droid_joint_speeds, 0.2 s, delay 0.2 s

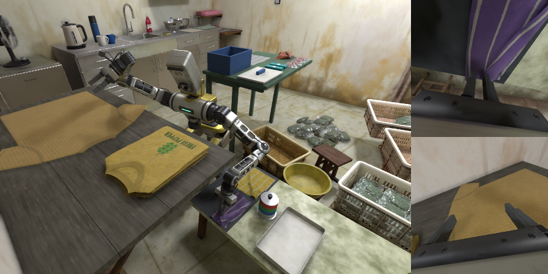R joints 130 33 -77 87 60 -106 -119, 515 -226 640, 81 -35 -46, -39 -92 1, 110. L joints -8 60 2 104 60 -74 -1, 395 429 46, 29 -6 -95, 21 98 0, 16. Torso joints 7. Base. Camera 1018 773 1003, -68 -47 -56, -56 83 -2

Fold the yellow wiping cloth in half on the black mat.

[0.00, 0.00, 0.00, 0.00, 0.00, 0.00, 0.00, 0.00, 0.04, -0.05, -0.07, -0.19, -0.01, 0.11, -0.14, 0.94, 0.000, 0.000, 0.000, 0.00]
